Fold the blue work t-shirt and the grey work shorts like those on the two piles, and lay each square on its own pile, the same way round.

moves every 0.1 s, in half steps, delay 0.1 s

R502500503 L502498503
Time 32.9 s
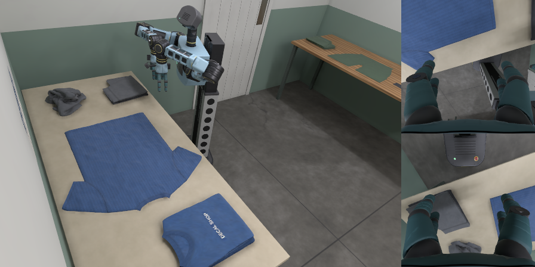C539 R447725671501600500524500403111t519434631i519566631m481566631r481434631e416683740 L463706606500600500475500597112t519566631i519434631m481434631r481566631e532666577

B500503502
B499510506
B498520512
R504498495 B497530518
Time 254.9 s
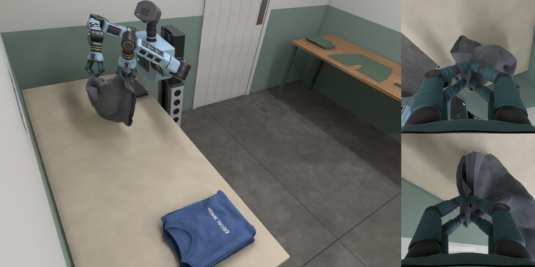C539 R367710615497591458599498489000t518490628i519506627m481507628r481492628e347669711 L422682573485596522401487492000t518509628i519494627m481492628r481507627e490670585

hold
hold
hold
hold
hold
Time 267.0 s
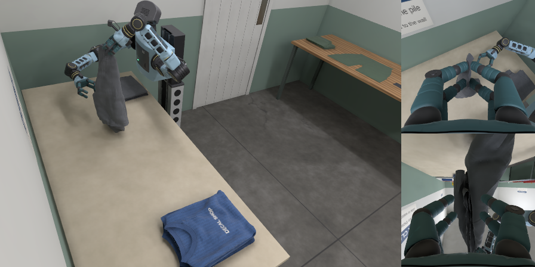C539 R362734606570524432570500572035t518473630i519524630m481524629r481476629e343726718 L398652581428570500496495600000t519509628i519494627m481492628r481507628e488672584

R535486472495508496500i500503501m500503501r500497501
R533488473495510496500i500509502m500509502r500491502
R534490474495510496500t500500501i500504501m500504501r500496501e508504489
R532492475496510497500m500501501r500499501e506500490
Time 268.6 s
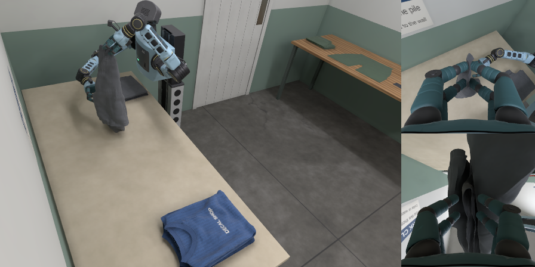C539 R377731590563518424577500564032t518476631i519524631m481524631r481476631e349728708 L398652581428570500496495600000t519509628i519494627m481492628r481507628e488672584

R516502487
R514502488
R512504489e507494484
R512504489
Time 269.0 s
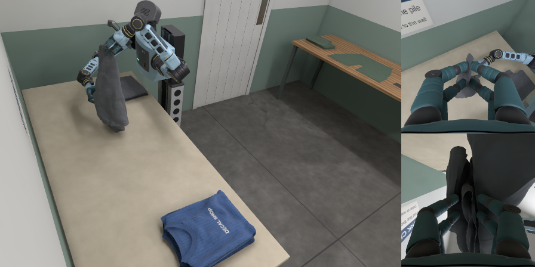C539 R380732587563518424577500564032t518476631i519524631m481524631r481476631e351727706 L398652581428570500496495600000t519509628i519494627m481492628r481507628e488672584

R511506491
R508506493
R505504497
R504502500
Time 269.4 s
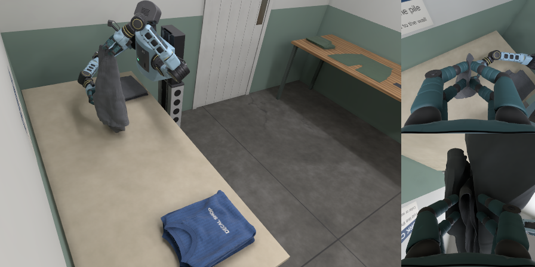C539 R381733585563518424577500564032t518476631i519524631m481524631r481476631e352727704 L398652581428570500496495600000t519509628i519494627m481492628r481507628e488672584

hold
hold
hold
hold
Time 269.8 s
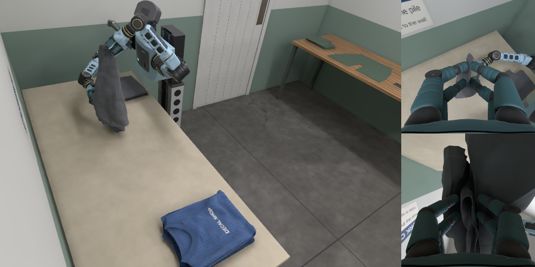C539 R381734585563518424577500564032t518476631i519524631m481524631r481476631e352727704 L398652581428570500496495600000t519509628i519494627m481492628r481507628e488672584

hold
hold
hold
hold
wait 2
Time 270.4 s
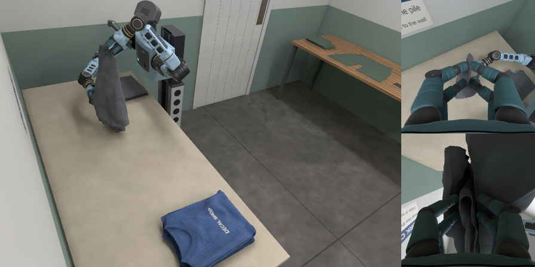C539 R381733585563518424577500564032t518476631i519524631m481524631r481476631e352727704 L398652581428570500496495600000t519509628i519494627m481492628r481507628e488672584

hold
hold
hold
Rt500502500i500497500m500498500r500502500
Rt500505499i500493499m500491498r500509498
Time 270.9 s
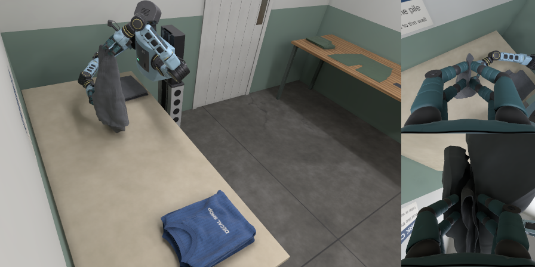C539 R381734585563518424577500564032t518476631i519524631m481524631r481476631e352727704 L398652581428570500496495600000t519509628i519494627m481492628r481507628e488672584

R501498502t500502500i500498500m500498500r500502500
hold
hold
hold
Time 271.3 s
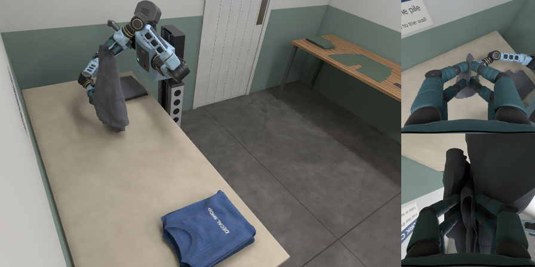C539 R381733585563518424577500564026t518479631i519521631m481521631r481479631e352727704 L398652581428570500496495600000t519509628i519494627m481492628r481507628e488672584

Rt500503499i500496499m500495499r500505499
Rt500511496i500484495m500483494r500517494
R502498503t500518493i500474489m500473488r500527488
Rt500517493i500475489m500475488r500525488
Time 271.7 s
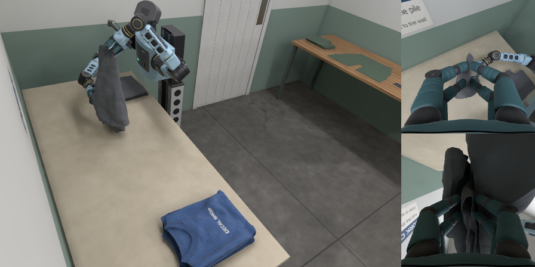C539 R381733585563518424577500564018t518483630i519517630m481516630r481484630e352727703 L398652581428570500496495600000t519509628i519494627m481492628r481507628e488672584

Rt500512495i500482491m500481491r500518491
Rt500507499i500489496m500487495r500513495
Rt500513495i500482490m500479489r500521489
Rt500515494i500479488m500476487r500524487
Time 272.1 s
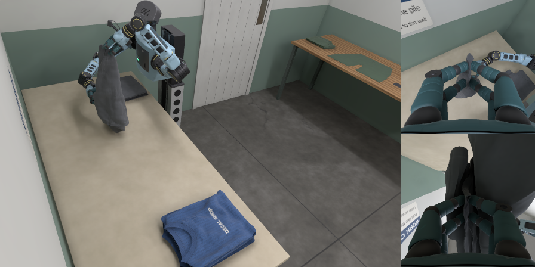C539 R381733585563518424577500564001t518491628i519508627m481508628r481492628e352727703 L398652581428570500496495600000t519509628i519494627m481492628r481507628e488672584

R501498502t500521487i500469478m500467476r500532477
Rt500521488
Rt500524485i500466474m500464472r500536472
R502498503t500525484i500465472m500463470r500537470
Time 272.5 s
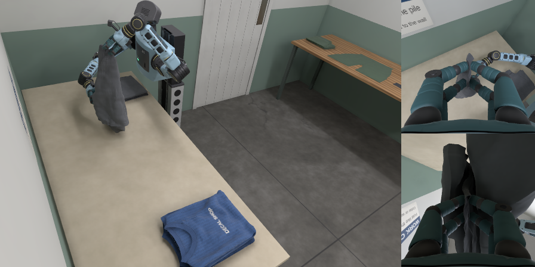C539 R381733585563518424577500564000t518491628i519508627m481508628r481492628e352727703 L398652581428570500496495600000t519509628i519494627m481492628r481507628e488672584

hold
hold
hold
hold
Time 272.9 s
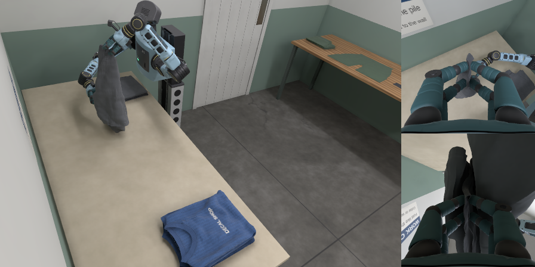C539 R381733585563518424577500564000t518491628i519507627m481508628r481492628e352727703 L398652581428570500496495600000t519509628i519494627m481492628r481507628e488672584

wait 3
R500498504
R498496508
R495492512
R491490517
R487484521
R482482526
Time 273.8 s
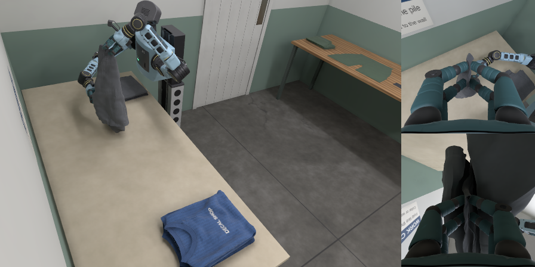C539 R380733586563518424577500564000t518491628i519507627m481508628r481492628e351727705 L398652581428570500496495600000t519509628i519494627m481492628r481507628e488672584

R478478530
R475476534
R473472538
R471472539e476488531
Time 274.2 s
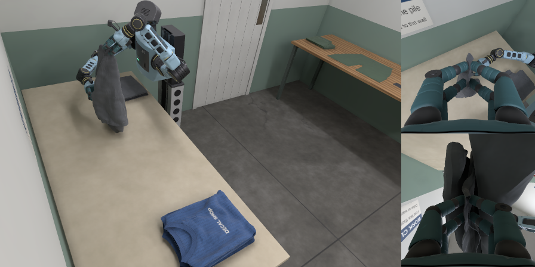C539 R377730590563518424577500563000t518491628i519507627m481508628r481492628e348727708 L398652581428570500496495600000t519509628i519494627m481492628r481507628e488672584

R480478530
hold
R496494509
hold
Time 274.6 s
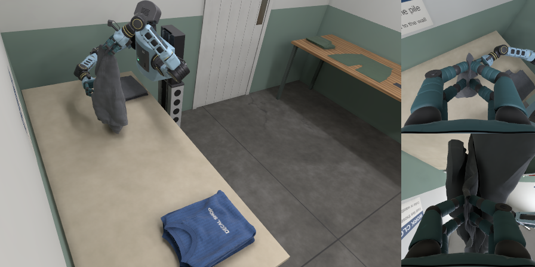C539 R373726595563518424577500563000t518491628i519507627m481508628r481492628e345725713 L398652581428570500496495600000t519509628i519494627m481492628r481507628e488672584

hold
L500498504499500498500
hold
hold
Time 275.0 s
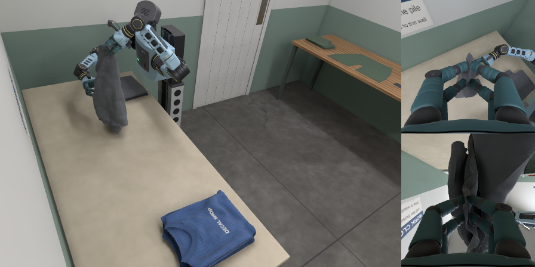C539 R373726595563518424577500564000t518491628i519507627m481508628r481492628e345725713 L398652581428570500496495600000t519509628i519494627m481492628r481507628e488672584

hold
hold
hold
hold
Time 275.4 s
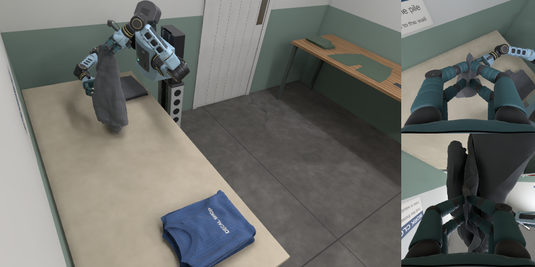C539 R373726595563518424577500564000t518491628i519507627m481508628r481492628e345725713 L398652581429570500496495600000t519509628i519494627m481492628r481507628e487671584

hold
hold
hold
hold
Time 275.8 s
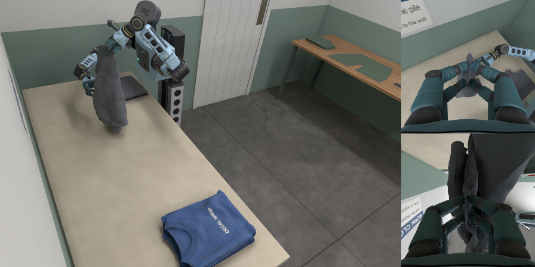C539 R373726595563518424577500564000t518491628i519507627m481508628r481492628e345725713 L398652581429570500496496600000t519509628i519494627m481492628r481507628e487671584

hold
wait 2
R502494503 L502494503
R502486503e501488497 L502484503e496492497
R502474503e501474497 L503472505e496478497
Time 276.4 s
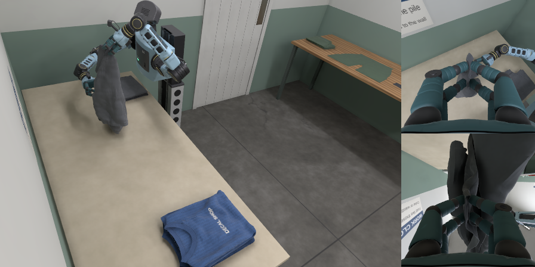C539 R373726595563518424577500564000t518491628i519507627m481508628r481492628e345725713 L398652581429570500496496600000t519509628i519494627m481492628r481507628e487671584

R500458504e501460497 L501458506e496462497
R500444504e501450497 L501444506e497450499
R500432504e500442496 L500432504e494438501
R502434503e501440497 L500432504e496438500
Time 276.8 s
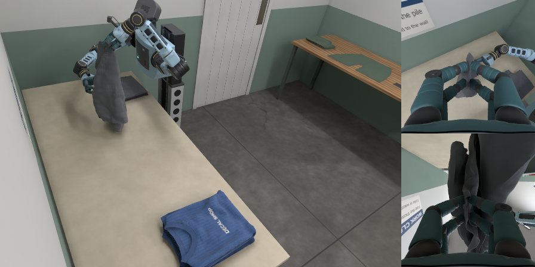C539 R373721595563518424577500564000t518491628i519507627m481508628r481492628e345720713 L398647581429570500496496600000t519509628i519494627m481492628r481507628e487666584

R501436502e501440497 L502434503e496438500
R501440502e501442497 L502438503e498442501
R501444502e501446497 L502444503e500446500
R502446503e502448499 L500446504e500448500
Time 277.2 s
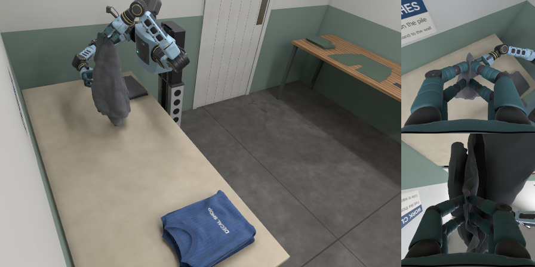C539 R373709595563518424577500564000t518491628i519507627m481508628r481492628e345708713 L398635581429570500496496600000t519509628i519494627m481492628r481507628e486654584

R500446504e502448499 L500446504e499448498
R500444504e502446499 L500444504e499446498
R500442504e502444499 L502442503e499444498
R502440503e501442497 L503440505e500442500
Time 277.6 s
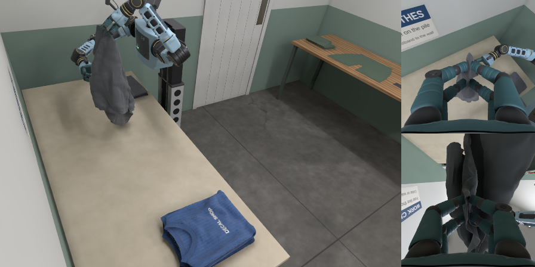C539 R373702595563518424577500564000t518491628i519507627m481508628r481492628e345701713 L398628581429570500496496600000t519509628i519494627m481492628r481507628e486648584

R502442503e501444497 L503440505e500444500
R502446503e501446497 L501444506e500446500
R500444504e501448497 L500444504e497446499
R500446504e501448497 L500446504e499448498
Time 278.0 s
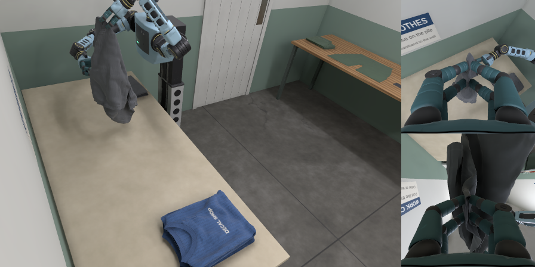C539 R373692595563518424577500564000t518491628i519507627m481508628r481492628e345692713 L399618581429570500496496600000t519509628i519494627m481492628r481507628e486638584

R500446504e502448499 L502444503e499448498
R502452503e503450498 L502450503e503450498
R502462503e503456498 L503460505e505458497
R502476503
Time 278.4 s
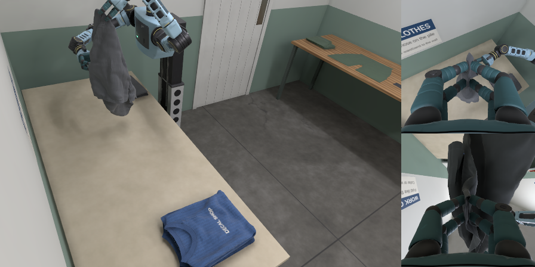C539 R373684595563518424577500564000t518491628i519507627m481508628r481492628e345683713 L398610581429570500496496600000t519509628i519494627m481492628r481507628e486630584

hold
hold
hold
L500496504
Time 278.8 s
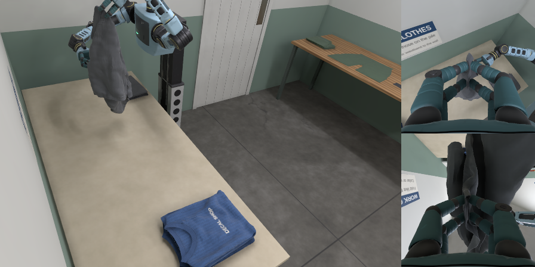C539 R373681595563518424577500564000t518491628i519507627m481508628r481492628e345680713 L399608581429570500496496600000t519509628i519494627m481492628r481507628e487627583

hold
hold
hold
hold
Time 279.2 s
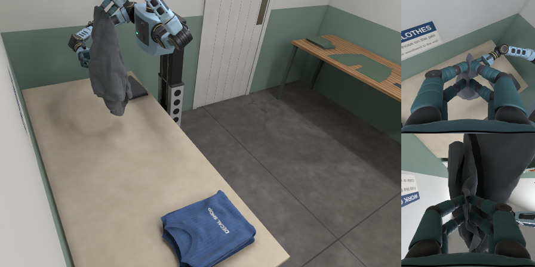C539 R373681595563518424577500564000t518491628i519507627m481508628r481492628e345680713 L398607581429570500496496600000t519509628i519494627m481492628r481507628e487627583

hold
hold
hold
hold
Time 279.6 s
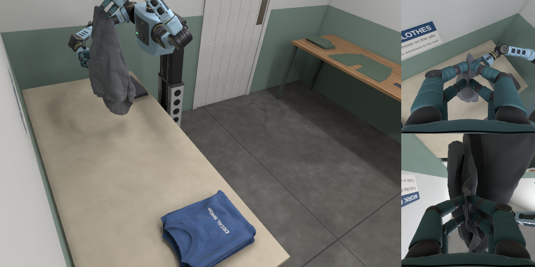C539 R373681595563518424577500564000t518491628i519507627m481508628r481492628e345680713 L398607581429570500496496600000t519509628i519494627m481492628r481507628e487627583

hold
hold
hold
hold
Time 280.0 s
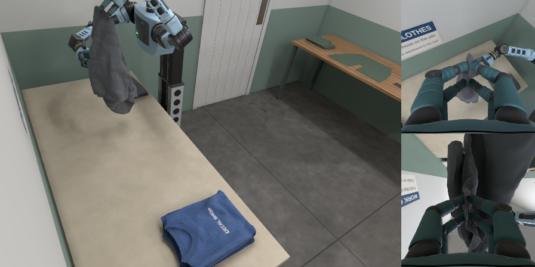C539 R373681595563518424577500564000t518491628i519507627m481508628r481492628e345680713 L398607581429570500496496600000t519509628i519494627m481492628r481507628e487627583

hold
hold
hold
hold
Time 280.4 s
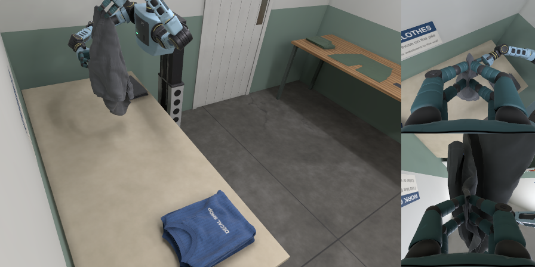C539 R373681595563518424577500564000t518491628i519507627m481508628r481492628e345680713 L398607581429570500496496600000t519509628i519494627m481492628r481507628e487627583

hold
hold
hold
hold
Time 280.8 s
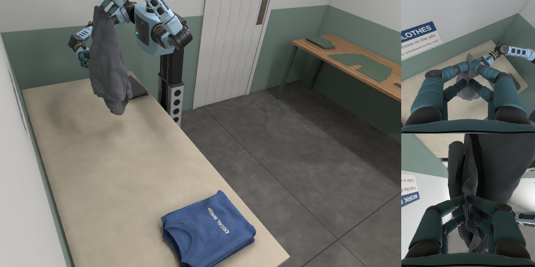C539 R373681595563518424577500564000t518491628i519507627m481508628r481492628e345680713 L398607581429570500496496600000t519509628i519494627m481492628r481507628e487627583

hold
hold
hold
hold
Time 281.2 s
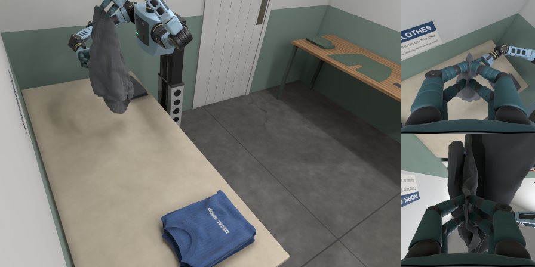C539 R373681595563518424577500564000t518491628i519507627m481508628r481492628e345680713 L398607581429570500496496600000t519509628i519494627m481492628r481507628e487627583

hold
hold
hold
hold
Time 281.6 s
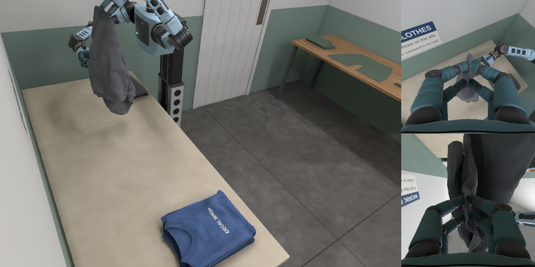C539 R373681595563518424577500564000t518491628i519507627m481508628r481492628e345680713 L398607581429570500496496600000t519509628i519494627m481492628r481507628e487627583

hold
hold
hold
hold
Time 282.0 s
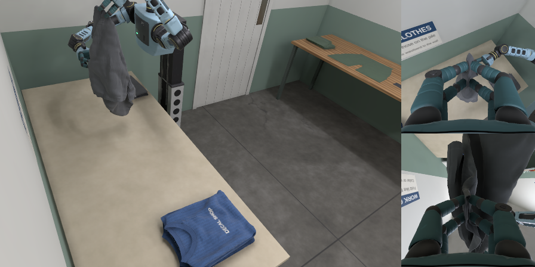C539 R373681595563518424577500564000t518491628i519507627m481508628r481492628e345680713 L398607581429570500496496600000t519509628i519494627m481492628r481507628e487627583

hold
hold
hold
hold
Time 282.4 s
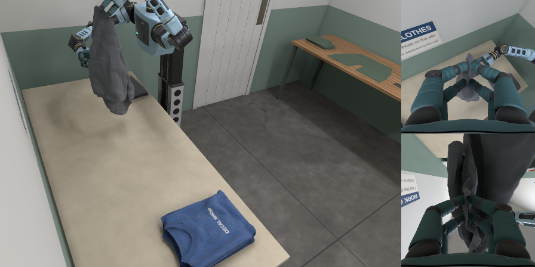C539 R373681595563518424577500564000t518491628i519507627m481508628r481492628e345680713 L398607581429570500496496600000t519509628i519494627m481492628r481507628e487627583

hold
hold
hold
hold
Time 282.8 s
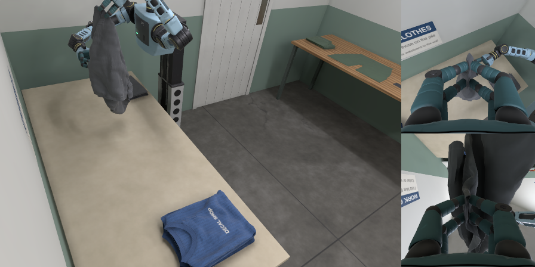C539 R373681595563518424577500564000t518491628i519507627m481508628r481492628e345680713 L398607581429570500496496600000t519509628i519494627m481492628r481507628e487627583

hold
hold
hold
R502496515504502503500 L498500505499502498500
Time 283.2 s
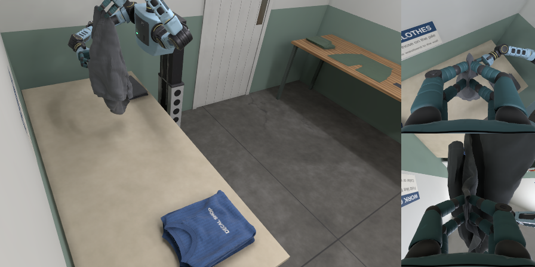C539 R373681595563518424577500564000t518491628i519507627m481508628r481492628e345680713 L398607581429570500496496600000t519509628i519494627m481492628r481507628e487627583

R502492529510504501500 L494502506497506495500
R503488546517508502500 L487506505494510490500
R504484562524510503500 L483510507490512487500
R505482571529512502500 L479512507489514483500
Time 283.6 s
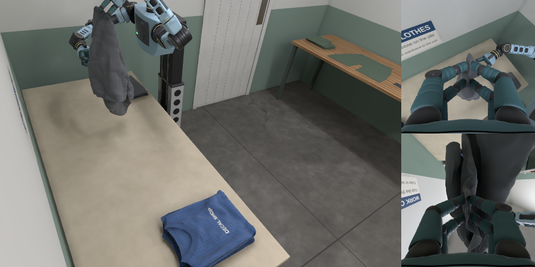C539 R374680599560523424579497561000t518491628i519507627m481508628r481492628e341676719 L397608581431573501499497600000t519509628i519494627m481492628r481507628e485625584

R504480573531512503500 L479514507489514483500
R508480571531512503500e467418552 L479514507489514483500
R508478569531512503500e474418551 L480516504489516483500
R510478568531514503500 L480518504490516483500
